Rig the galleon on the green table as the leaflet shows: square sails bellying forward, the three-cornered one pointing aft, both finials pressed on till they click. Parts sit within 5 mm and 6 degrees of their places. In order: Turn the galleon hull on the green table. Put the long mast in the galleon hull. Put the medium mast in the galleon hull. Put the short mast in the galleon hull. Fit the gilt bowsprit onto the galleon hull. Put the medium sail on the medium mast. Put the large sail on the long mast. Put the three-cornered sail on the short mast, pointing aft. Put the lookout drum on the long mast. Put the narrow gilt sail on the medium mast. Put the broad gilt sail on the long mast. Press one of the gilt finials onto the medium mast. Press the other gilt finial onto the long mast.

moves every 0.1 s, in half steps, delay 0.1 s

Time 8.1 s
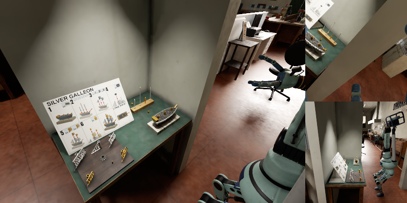C537 R624573409412508547546485588142t500418647i571541647m429541647e617526337

hold
R500494500
R500482500e501482499
R500466500e503464500
R499452501e501456499
R499446501e496458496
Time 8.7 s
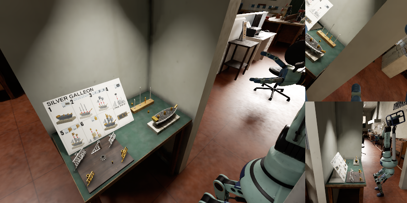C537 R624566409412507547546485588142t500418647i571541647m429541647e616520336

R500448500e500456497
R501456501e504454501
R500458503e506452503
R500462503501500501500e510448504
R499478501e512458508
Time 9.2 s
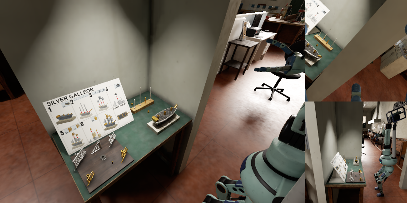C537 R624554409412507547546485588142t500418647i571541647m429541647e617507336

hold
hold
hold
hold
hold
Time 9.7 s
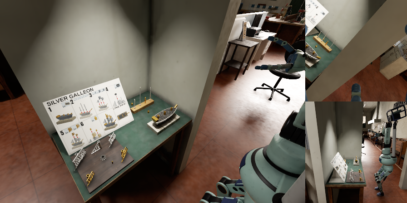C537 R624553409412507547546485588142t500418647i571541647m429541647e618505337

B501501500
B504505500
B508511500
B512516500
B516521500
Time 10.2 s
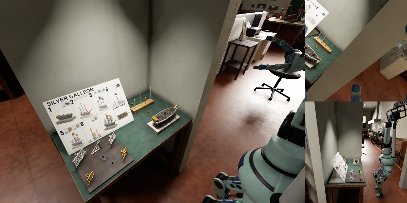C537 R620553409412507547546485588142t500418647i571541647m429541647e613505336

B519525500
B522529500
B523531500
B525534500
B527536501
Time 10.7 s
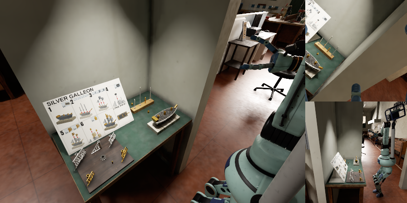C537 R602553408412507547546485588142t500418647i571541647m429541647e598505335

B528536501
B528536500
B527536500
B525534500
B524532500
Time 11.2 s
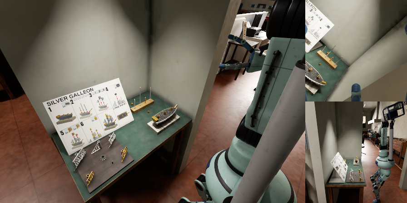C537 R577553406412507547546485588142t500418647i571541647m429541647e573505333

B522529500
B520526500
B516522500
B513517500
B509512500
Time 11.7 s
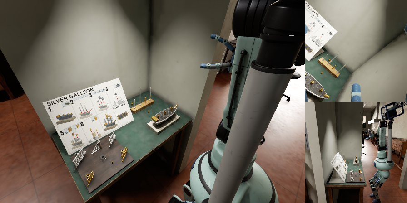C537 R559553404412507547546485588142t500418647i571541647m429541647e554505331

B505507500
hold
hold
hold
hold
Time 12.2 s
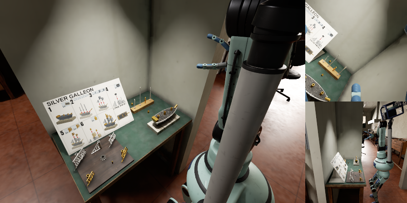C537 R557553404412507547546485588142t500418647i571541647m429541647e550505331

hold
hold
hold
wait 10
R491514497493496496500t500503500i497498500m503498500
R483528495486490492500t500512500i490494500m510494500
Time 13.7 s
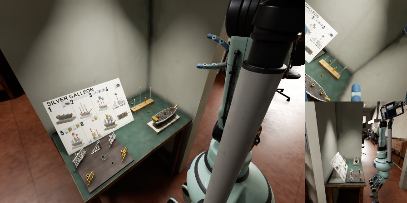C537 R556553404412507547545485588142t500418647i571541647m429541647e550505331

R477542492481486488500i490494500m510494500
R473550491478484485500t500504501i497498501m503498501
R473556488477482481500t500510502i485492503m515492503
R474558484477482478500t500500499i498499499m502499499
R480556484477482478500t500500499i499500499m501500499
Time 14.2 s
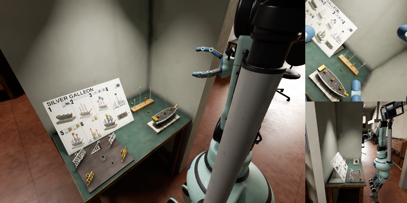C537 R550565401409524533533496594125t500429648i561535648m439535648e553504330

R482556484478482477500t500497499i504502498m496502498
R487556485481480474500t500512501i487492501m513492501
R490554485482480472500t500501500i501500500m499500500
R494554486485480472500t500499499i503502499m497502499
R497552489486480471500
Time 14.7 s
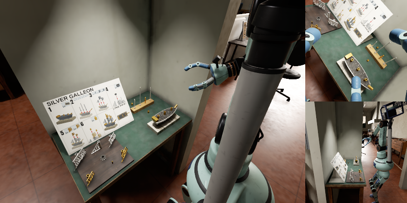C537 R545582396414550507515511598109t500435648i553530648m447530648e560502331

R501550493489480471500
R504550496491480472500
R506550500492478471500
R507546504496478469500
R507546510499478469500
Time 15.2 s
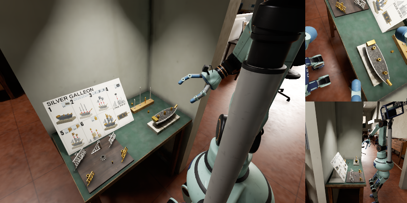C537 R546595394429569487500519598122t500431647i559534647m441534647e564502336

R506544514500478470500
R505544521502478472500
R504542528506478473500
R501540534509476473500
R497538538510476474500
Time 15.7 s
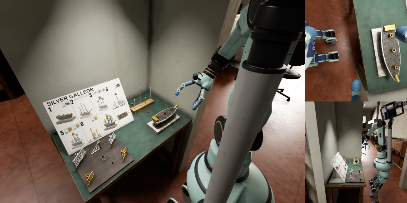C537 R549609399456586475483520597122t500431647i559534647m441534647e567502348

R492540544512476476500
R486538550515474478500
R479536554516474480500
R472536556516474482500
R464538559518474484500
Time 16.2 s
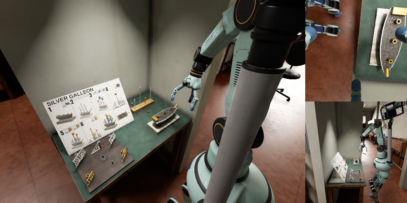C537 R547619411480595477465515593122t500431647i559534647m441534647e566504358

R457538561521474487500
R447536560522474488500
R440536556521474489500
R438532549520476494500
R446530540517480497500
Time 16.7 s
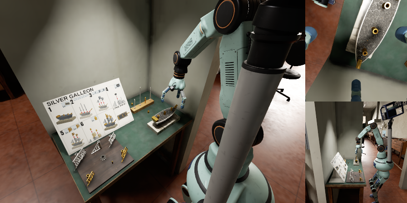C537 R535629428498600491444506583122t500431647i559534647m441534647e558510372

R464534527511486500500
R478540515506492500500
R490542505
R499540501
R503524500501500501500
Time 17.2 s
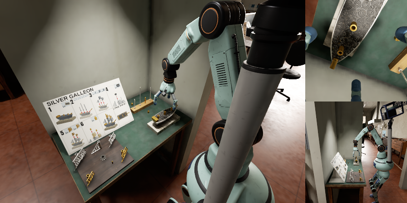C537 R525640435500600499435501576122t500431647i559534647m441534647e550516381

R501508499
hold
R500500500
R499502499t500504500i497498500m503498500
R493516488500498500500t500507501i494496501m506496501
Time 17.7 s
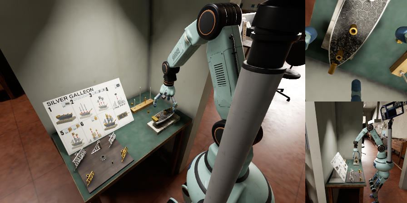C537 R526642435500600500435500576122t500431647i559534647m441534647e550516381

R485534478500494500500t500503500i497498500m503498500
R488556481t500506500i492496501m508496501
R494566492t500499500i501501500m499501500
R499556499t500502500i494497500m506497500
R500540497t500497500i503502499m497502499
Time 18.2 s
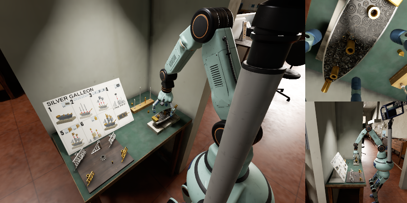C537 R523655431500600500433500574109t500437647i553531647m447531647e545522387

R500518497
R500506500
hold
hold
Rt500507500i495497500m505497500
hold
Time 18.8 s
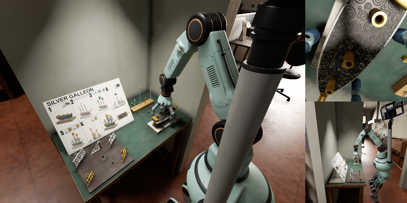C537 R523659431500600500433500574113t500435647i555532646m445532646e544523389

hold
Ri495497500m505497500
Ri495497500m505497500
hold
Rt500502500i495497500m505497500
